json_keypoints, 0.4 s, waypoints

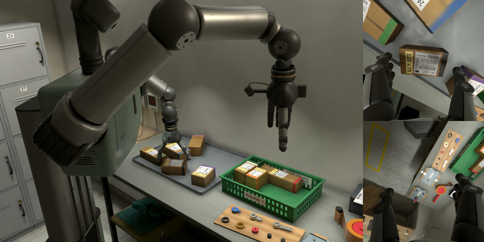R 560 -1 477, 0 0 -100, 0 100 0, 126, tips 0 -75 145, 23 74 147, 0 74 147, -23 74 147. L 116 578 84, 1 0 -100, 100 1 1, 126, tips 0 74 145, 23 -73 147, 0 -73 147, -23 -73 147. Base. Camera 479 -877 869, -19 91 -37, 98 18 -7
{"right": {"points": [559.9, -0.6, 597.4, 559.7, -73.9, 477.6, 559.7, 72.2, 477.3], "thumb": [0.0, -75.3, 145.1], "index": [23.0, 73.6, 146.7], "middle": [0.0, 73.6, 146.7], "ring": [-23.0, 73.6, 146.7]}, "left": {"points": [115.3, 578.2, 204.3, 189.0, 579.2, 84.7, 42.9, 577.4, 83.9], "thumb": [0.0, 74.4, 145.5], "index": [23.0, -72.9, 147.1], "middle": [0.0, -73.1, 147.1], "ring": [-23.0, -72.7, 147.1]}, "base": [0.0, 0.0, 0.000]}

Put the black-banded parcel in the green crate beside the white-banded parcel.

{"right": {"points": [560.3, -0.3, 597.2, 560.2, -73.5, 477.3, 560.2, 72.6, 477.1]}, "left": {"points": [115.5, 577.5, 179.1, 188.9, 576.9, 59.7, 44.1, 576.4, 58.5], "thumb": [0.0, 71.4, 146.3], "index": [23.0, -71.9, 147.5], "middle": [0.0, -71.2, 147.6], "ring": [-23.0, -71.7, 147.4]}, "base": [-0.1, 0.0, 0.000]}
